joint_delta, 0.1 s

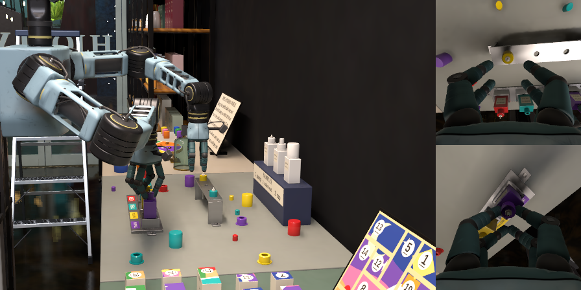R joints 56 47 -75 131 -113 97 38, 324 -127 95, -3 0 -100, -75 -66 2, 17, tips 18 -16 131, 19 17 130, -19 6 127, -19 -7 127. L joints 95 24 -108 88 -84 75 -32, 496 77 120, 0 1 -100, -8 -100 -1, 48, tips 19 32 131, 19 -32 131, -19 -32 131, -19 32 131. Torso joints 795. Base. Camera 238 -1669 523, 18 97 -19, 98 -18 2

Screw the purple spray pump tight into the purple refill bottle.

R469484537477488511827485t500510497i500483493m500493497r500506497 L499500500499500499500501t500500500i500499500m500500500r500500500 B500500500
